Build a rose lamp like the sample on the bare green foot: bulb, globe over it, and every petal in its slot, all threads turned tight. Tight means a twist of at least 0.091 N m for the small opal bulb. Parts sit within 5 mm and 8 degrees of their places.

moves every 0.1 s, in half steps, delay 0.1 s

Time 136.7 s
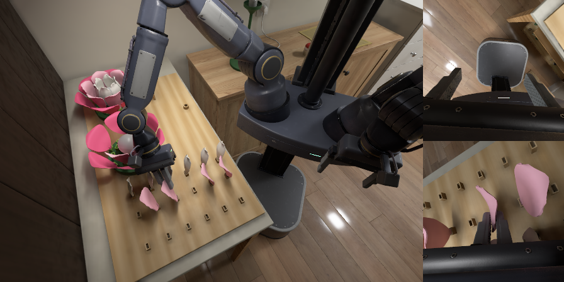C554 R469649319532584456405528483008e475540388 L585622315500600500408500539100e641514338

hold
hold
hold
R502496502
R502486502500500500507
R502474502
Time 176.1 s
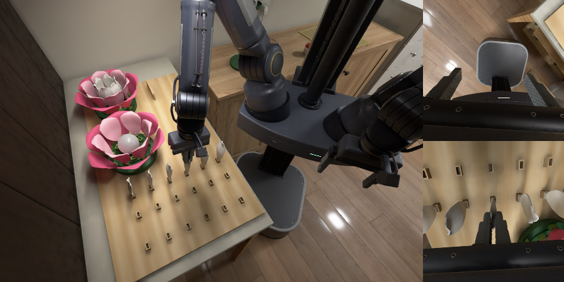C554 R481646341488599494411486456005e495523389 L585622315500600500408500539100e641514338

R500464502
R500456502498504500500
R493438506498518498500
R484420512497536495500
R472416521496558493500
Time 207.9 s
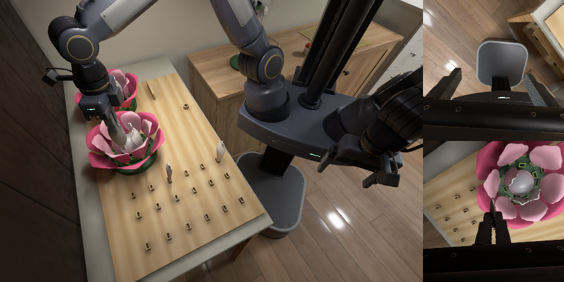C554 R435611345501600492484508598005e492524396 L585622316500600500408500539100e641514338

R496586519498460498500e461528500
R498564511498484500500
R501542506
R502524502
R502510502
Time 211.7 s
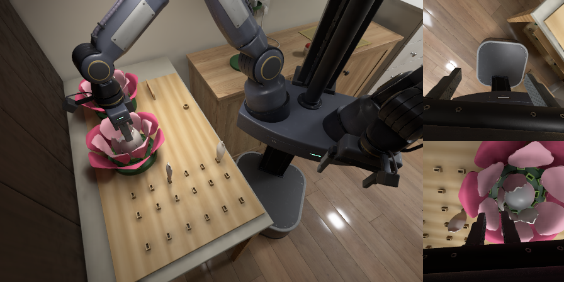C554 R440625349502600493439507579023e489526398 L585622316500600500408500539100e641514338

R558506475501418514500
R556504475503420516500
R558504475505420515500
R558504475505420515500
R560506474507420515500
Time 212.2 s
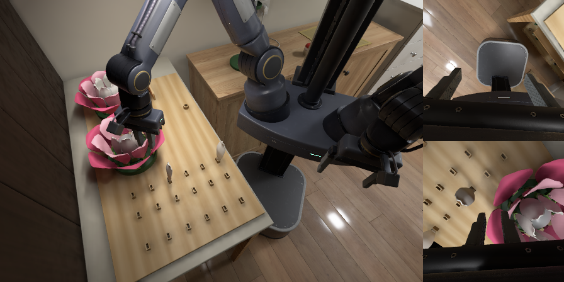C554 R453626342494600493403496523023e494523399 L585622315500600500408500539100e641514338

R564512474507426513500
R562518474506438511500
R539528483505464505500
R512536491502486502500
R500526500
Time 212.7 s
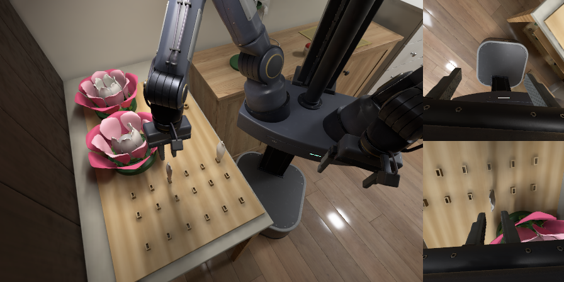C554 R469631335487599494411485457023e494523396 L585622315500600500408500539100e641514338

R500508502
hold
hold
R498512500e485510499
R496528501500502498500e477516491
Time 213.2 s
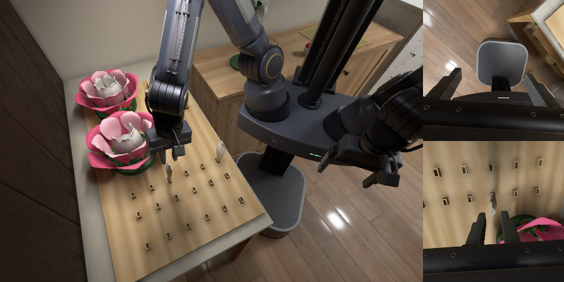C554 R469634335487599494412485456023e492524394 L585622316500600500408500539100e641514338

R494540501
R496542499
R498534498
R498524500500500500497
R500512500
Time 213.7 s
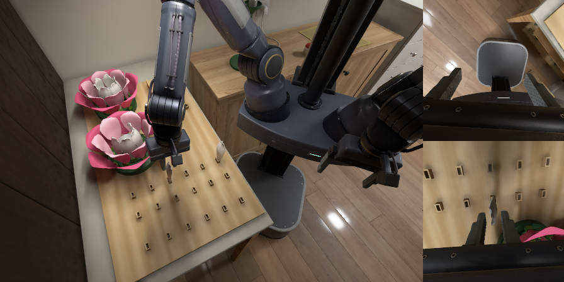C554 R468644334488599494411486456023e487529390 L585622315500600500408500539100e641514338

hold
R502498502500500500497
hold
R500498502500500500497
hold
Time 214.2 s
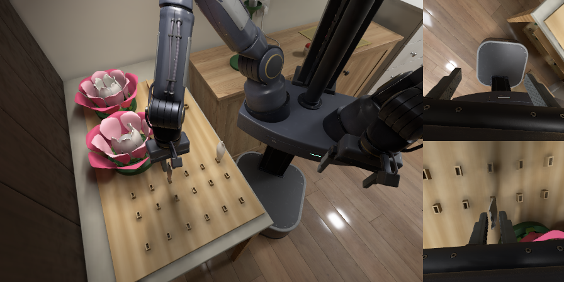C554 R467646334488599494411487457017e486529389 L585622315500600500408500539100e641514338

R502498500500500500497
hold
R502498502498500500497
hold
R500498502500500500497
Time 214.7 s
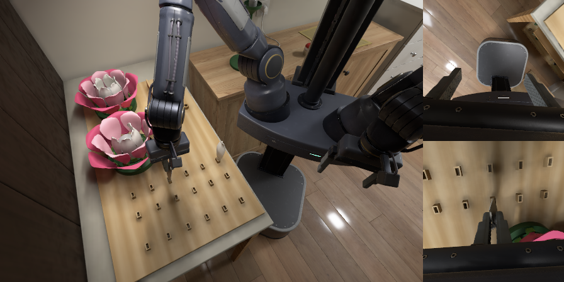C554 R467646334488599493411487457007e486529389 L585622315500600500408500539100e641514338

hold
hold
hold
hold
R502496502500500502507
R502486502
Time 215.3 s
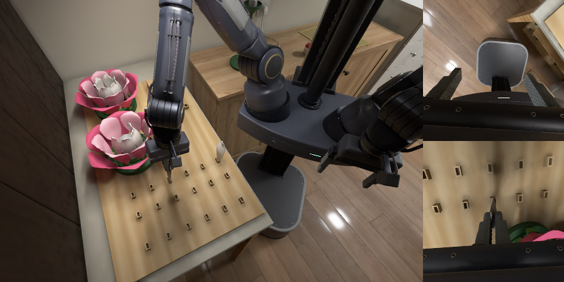C554 R467646334489599494411487457005e486529389 L585622315500600500408500539100e641514338

R502474502
R500466500
R500460502
R498440502500506498500
R495418505500516498500
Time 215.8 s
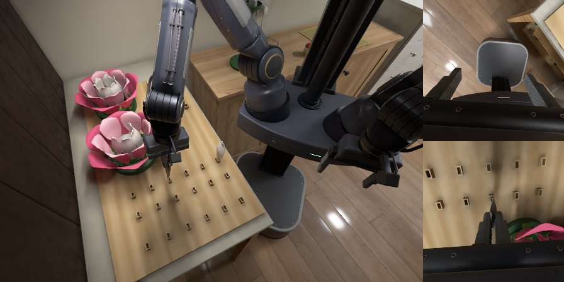C554 R467639334488599494411486457005e489527392 L585622315500600500408500539100e641514338

R485398516499536496500
R473386526499556496500
R454394543499570494500
R434412555501574494500
R417438570501576496500
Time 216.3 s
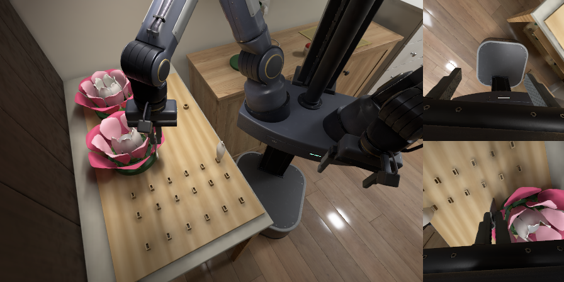C554 R461613339489599497401489493005e500519403 L585622316500600500408500539100e641514338

R408460576502576498500
R405480580502576498500
R402494583502578500500
R409522578502574502500
R419548569504572501500
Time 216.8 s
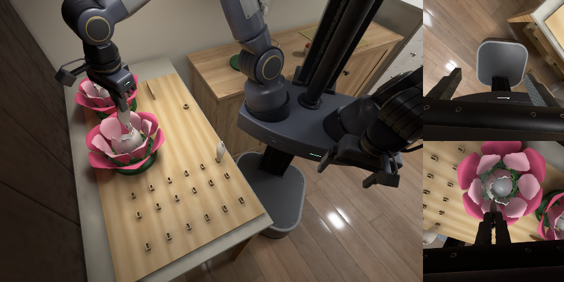C554 R436604359494600504420492560005e498520403 L585622315500600500408500539100e641514338

R450582544502558502500e448534485
R483600516503540503500
R501590504503522503500
R504566501
R504542501
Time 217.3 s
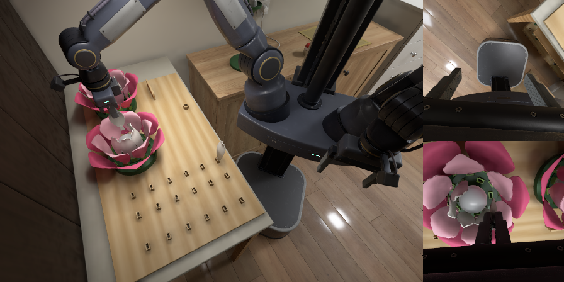C554 R425624368496599510456490589005e486528398 L585622315500600500408500539100e641514338

R504526501
R502510500
R502502500
hold
hold
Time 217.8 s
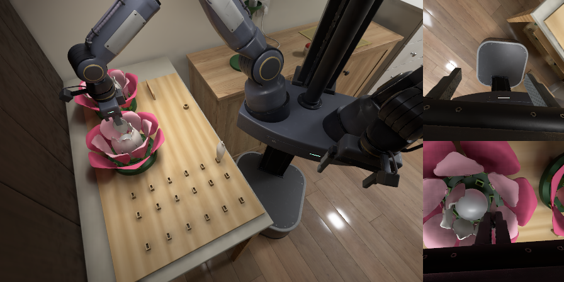C554 R425631368495599510456489589005e484530397 L585622316500600500408500539100e641514338

R504502501498500498500
R504506499497500497500
R504508499
R502508502
R502508502
R502508502
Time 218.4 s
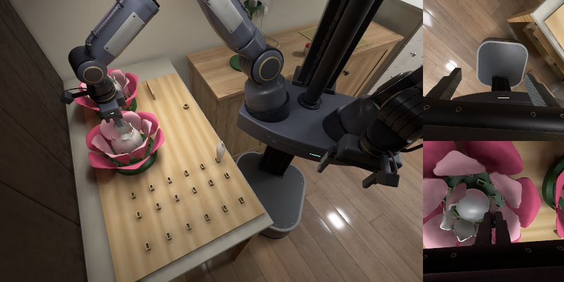C554 R425633368497600508456491589005e483531397 L585622315500600500408500539100e641514338

hold
hold
hold
R502502502
R502508502
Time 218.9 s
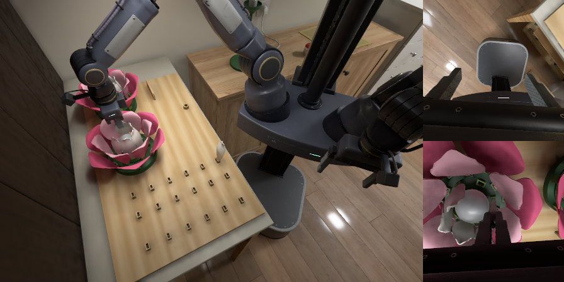C554 R425635368497600508456491589005e482532397 L585622316500600500408500539100e641514338

R502510502
R502508502500500500518
hold
hold
hold
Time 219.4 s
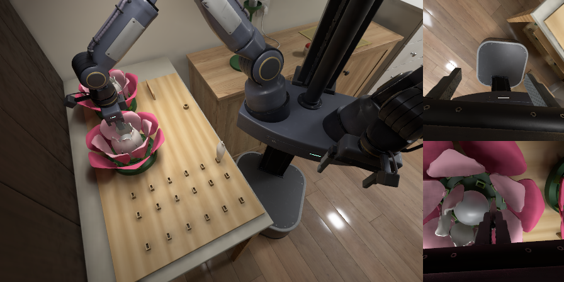C554 R425637368497600508456491589005e481533396 L585622315500600500408500539100e641514338

hold
hold
hold
hold
hold
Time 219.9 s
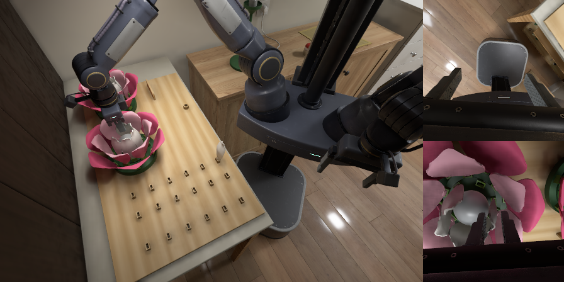C554 R425637368497600508456491589023e481533396 L585622316500600500408500539100e641514338

hold
R502494500
R504478499
R507458496
R525442492500496500500
R549440491500490500500
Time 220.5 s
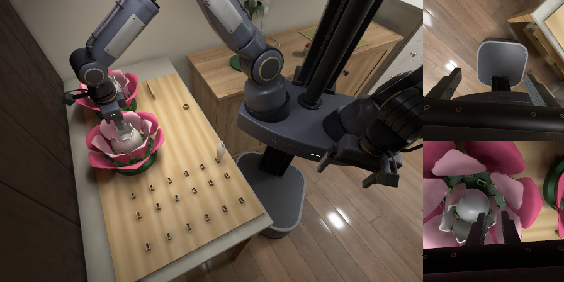C554 R425633368497600508456491589023e483531397 L585622316500600500408500539100e641514338

R587460487498470500500
R615488485496450501500
R630500484496432501500
R630504484498422500500
R631506483498418500500
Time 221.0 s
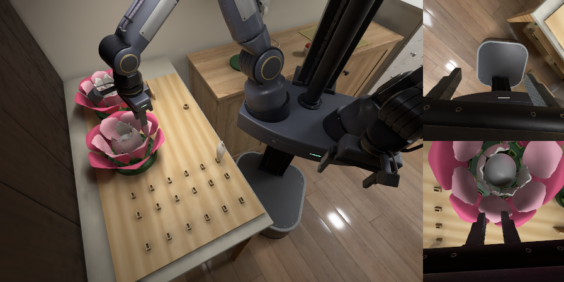C554 R449625364494600505428492569023e499520404 L585622316500600500408500539100e641514338

R631506483498418502500
R630504484499418504500
R631504481501418504500
R629506482501420506500
R629508482501424506500
